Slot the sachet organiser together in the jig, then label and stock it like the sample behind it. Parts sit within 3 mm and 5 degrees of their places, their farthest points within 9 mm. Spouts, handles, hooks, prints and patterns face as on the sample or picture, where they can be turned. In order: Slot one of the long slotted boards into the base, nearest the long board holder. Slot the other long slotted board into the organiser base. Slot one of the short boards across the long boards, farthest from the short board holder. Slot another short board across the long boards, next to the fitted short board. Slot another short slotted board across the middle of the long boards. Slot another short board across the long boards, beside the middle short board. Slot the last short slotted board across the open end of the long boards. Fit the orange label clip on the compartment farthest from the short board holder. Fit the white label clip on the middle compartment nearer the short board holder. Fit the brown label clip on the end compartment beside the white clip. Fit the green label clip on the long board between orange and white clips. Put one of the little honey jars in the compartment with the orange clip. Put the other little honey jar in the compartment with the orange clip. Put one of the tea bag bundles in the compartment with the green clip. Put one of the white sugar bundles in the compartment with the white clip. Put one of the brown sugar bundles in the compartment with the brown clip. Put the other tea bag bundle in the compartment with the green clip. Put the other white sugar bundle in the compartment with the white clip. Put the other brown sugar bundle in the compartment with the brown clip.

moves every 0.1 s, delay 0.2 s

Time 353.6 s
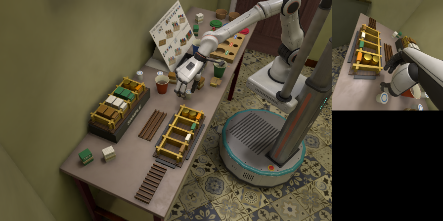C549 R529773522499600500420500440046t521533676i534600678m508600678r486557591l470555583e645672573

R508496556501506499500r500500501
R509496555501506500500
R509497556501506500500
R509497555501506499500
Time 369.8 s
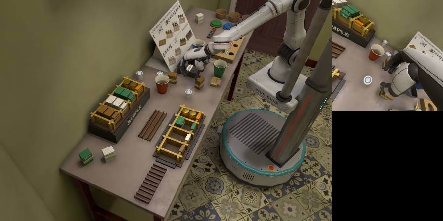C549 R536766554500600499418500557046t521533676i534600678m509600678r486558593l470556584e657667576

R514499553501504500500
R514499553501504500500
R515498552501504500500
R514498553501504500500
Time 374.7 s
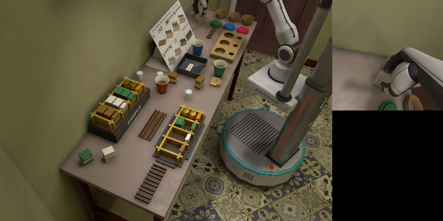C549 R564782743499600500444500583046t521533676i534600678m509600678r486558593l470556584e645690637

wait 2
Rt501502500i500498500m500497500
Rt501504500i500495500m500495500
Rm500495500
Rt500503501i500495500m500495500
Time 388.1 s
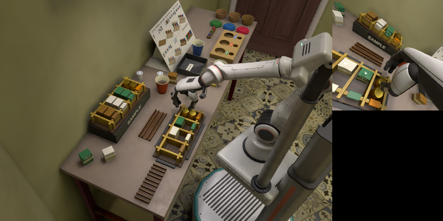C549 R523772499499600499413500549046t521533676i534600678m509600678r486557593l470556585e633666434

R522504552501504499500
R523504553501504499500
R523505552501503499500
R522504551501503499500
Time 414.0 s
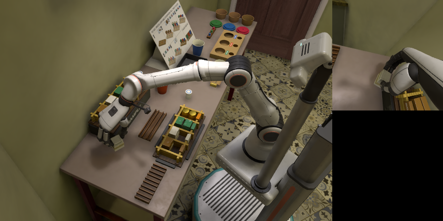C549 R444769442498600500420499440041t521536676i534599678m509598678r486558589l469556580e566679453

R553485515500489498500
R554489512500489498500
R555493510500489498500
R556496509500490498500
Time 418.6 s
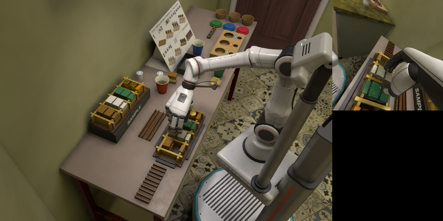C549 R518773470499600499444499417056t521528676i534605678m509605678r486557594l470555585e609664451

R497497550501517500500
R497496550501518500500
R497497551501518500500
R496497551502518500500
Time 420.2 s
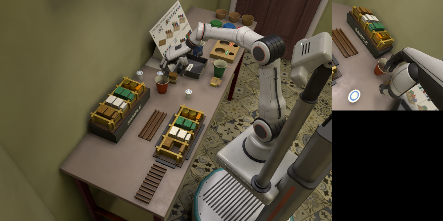C549 R510767556500600499400500507059t521526676i534607678m509607678r486557594l470555585e597671477

R498521522502508501500
R499521509
R500515501502501500500
hold
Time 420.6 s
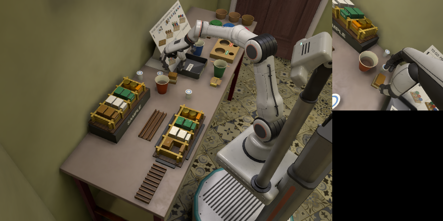C549 R509772572499600498403500526059t521526676i534607678m509607678r486557594l470555585e593676485

hold
hold
hold
hold
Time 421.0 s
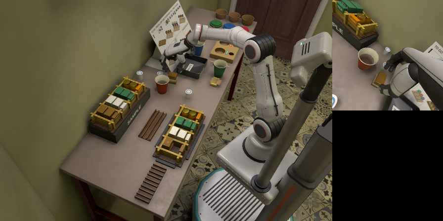C549 R509776572500600500404500527059t521526676i534607678m509607678r486557594l470555585e593676486

hold
R500499498
hold
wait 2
R501505499
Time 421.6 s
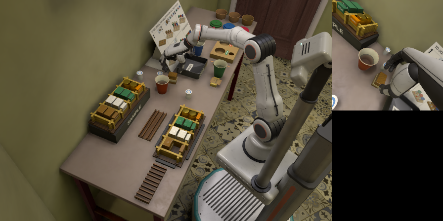C549 R509776572500600500404500527059t521526676i534607678m509607678r486557594l470555585e593676485

R501511499
R501515499
R501513499
R501510499
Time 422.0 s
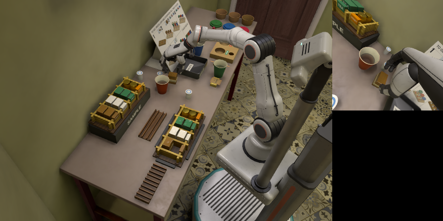C549 R509780572500600500404500527059t521526676i534607678m509607678r486557594l470555585e592677487

R501508499
hold
hold
hold
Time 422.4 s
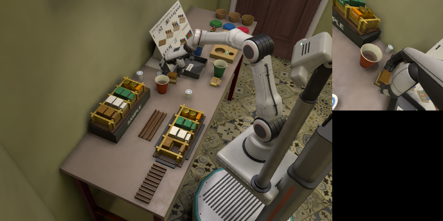C549 R509784572500600500404500527059t521526676i534607678m509607678r486557594l470555585e591677487

Rt500506500i500495500m500495500
hold
Ri500495500
Rt500504500i500495500m500495500
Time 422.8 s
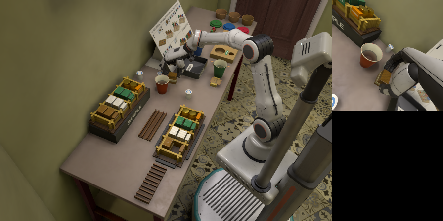C549 R509784572500600500404500527054t521529676i534604678m509604678r486557594l470555585e591677487

hold
Rt500503500
Rm500499500r500500498l500501498
Ri500498500r500501497l500501497
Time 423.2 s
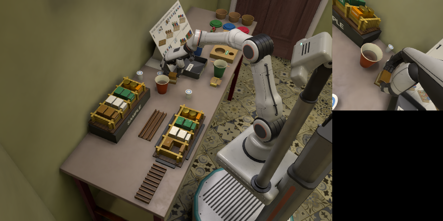C549 R509784572500600500404500527045t521533677i534599678m509599678r486557594l470555585e591677487

Rt500502500m500499500r500501496
Rt500503500l501500497
R501494499i500498500m500498500r500500498
R502485497
R505475490500498500500t500503499i500497499
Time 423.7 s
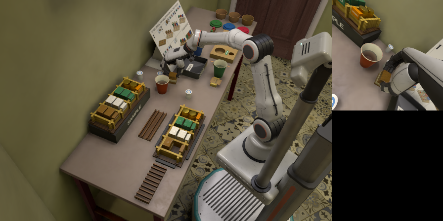C549 R509784572500600500404500527043t521534677i534598678m509599678r486558590l470556582e591677487

R510469477500494500500
R514468466500491500500m500498500l500500501
R515469460500490500500t500501500r500500501
R513472456499488500500t500502500
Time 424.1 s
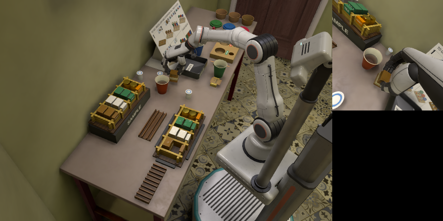C549 R511775567499600500403499523041t521535676i534596678m509598678r486557589l470556580e595674482

R511475453499487499500
R509478450499486499500t500502500
R506482448498485499500
R504487446498483499500r500500501l501500501
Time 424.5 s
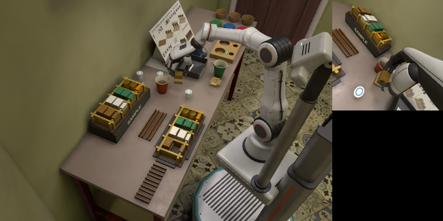C549 R517762546499600502400499504041t521535677i534596678m509597678r486557590l469556581e605666464

R501490445498483500500
R499494445498483500500r500500501
R497497446498482499500r500500501l500500501
R495499446498482499500
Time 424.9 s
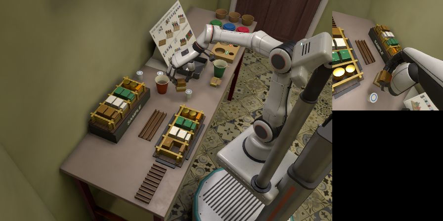C549 R518757526499600501401499483041t521534677i534596678m509597678r486557591l470556582e609664456

R495499444498482500500
R496500445499482500500
R496500445499482500500
R495500445498482500500r500500501
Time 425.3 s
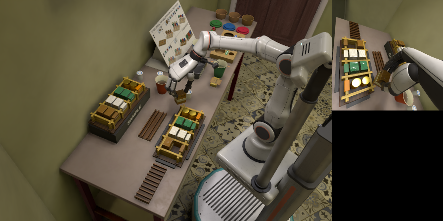C549 R516757499499600501411500455041t521534677i534596678m509597678r486557592l470556583e614664448

R495499445498482500500
R495499445498482500500
R495499445498482500500
R495500445499482500500
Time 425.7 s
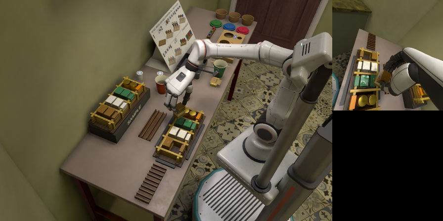C549 R514757479499600501424500435041t521534677i534596678m509597678r486557592l470556583e617664446

R495500445499482500500
R496502448498483500500
R497505454498485500500
R498510466498489500500
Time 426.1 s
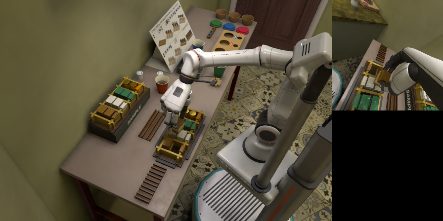C549 R512757455500600502444501417041t521534677i534596678m509597678r486557592l470556583e618664446

R499515483
R500514496498498501500
R500507500
hold
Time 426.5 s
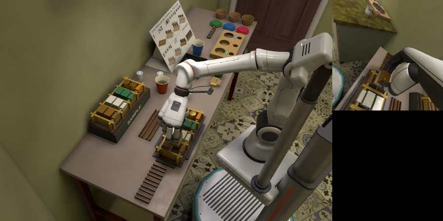C549 R511761440500600501458501409041t521534677i534596678m509597678r486557592l470556583e614664447

hold
hold
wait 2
R502500501
hold
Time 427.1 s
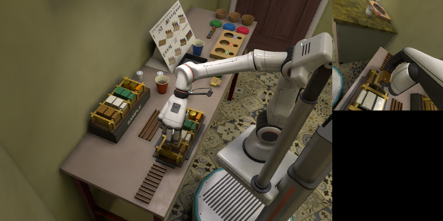C549 R510763440499600500458500409041t521534677i534596678m509597678r486557593l470556583e613664447

R501499501
hold
R501499501
R501501501
R501508501500501500500
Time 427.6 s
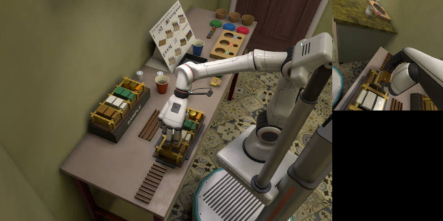C549 R510763440499600500458500409041t521534677i534596678m509597678r486557593l470556583e613664447

R500517500
R500524500500501500500
R500526501
R502525501
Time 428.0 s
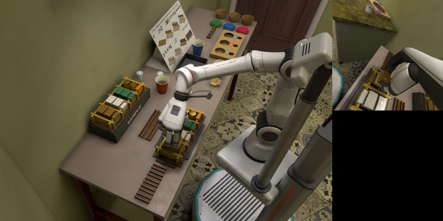C549 R510768440500600500457500410041t521534677i534596678m509597678r486557593l470556583e612664448

R501522500
R501517500
R501510501
R501503501
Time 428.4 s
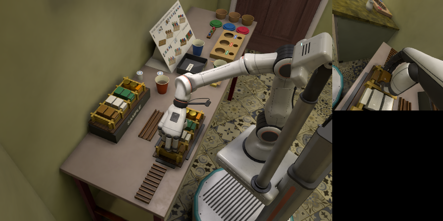C549 R510779440500600500457500410041t521534677i534596678m509597678r486557593l470556583e607664449

hold
hold
hold
Rt500501500i500500501m500500499
Rt500498500i500504501m500503500l501500501
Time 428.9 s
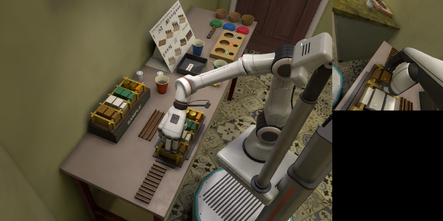C549 R510781441499600500457500410041t521534677i534596678m509597678r486557593l470556583e605664450

Rt500495500i500507500m500506500r500500501
Rt500495500i500507500m500506500
Rl500500501
hold
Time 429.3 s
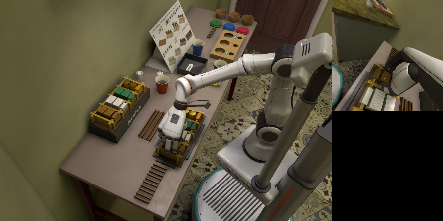C549 R510781441499600500457500410051t521530677i534602678m509602678r486557593l470556584e605664449

hold
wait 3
R501495500
R501488500
R500478500
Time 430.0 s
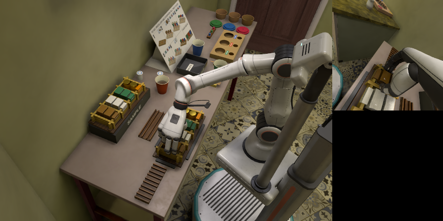C549 R510781441500600500457500410054t521529677i534604679m509604678r486557594l470556585e605664449

R498468500
R489467499t500496500i500504500m500504500
R474473496t500495500i500505500m500506500
R464482494
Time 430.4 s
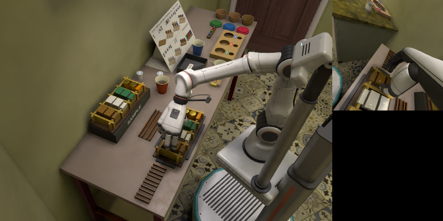C549 R509770440499600500457500410054t521529677i534604679m509604678r486557594l470556585e609664448

R464486494
R473489496
R481491497
R489494499
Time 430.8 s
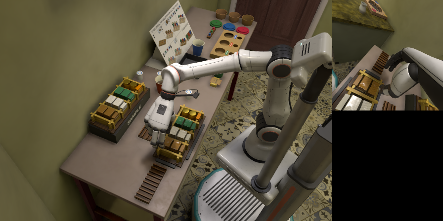C549 R493762438500600500457500410064t521524677i534609679m509610678r486557594l470556585e599665450

hold
hold
hold
hold
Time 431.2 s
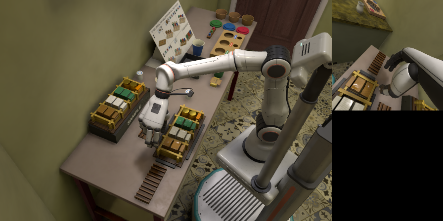C549 R490761437500600500457500410064t521524677i534609679m509610678r486557594l470556585e597666451

hold
hold
hold
hold
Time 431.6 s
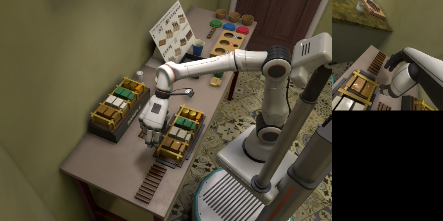C549 R490761437500600500457500410064t521524677i534609679m509610678r486557594l470556585e597666451

hold
hold
hold
hold
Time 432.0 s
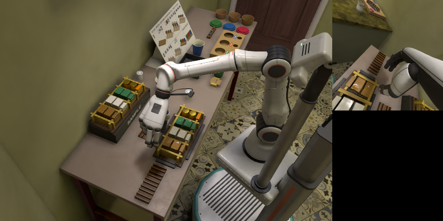C549 R490761437499600500457500410064t521524677i534609679m509610678r486557594l470556585e597666450

done
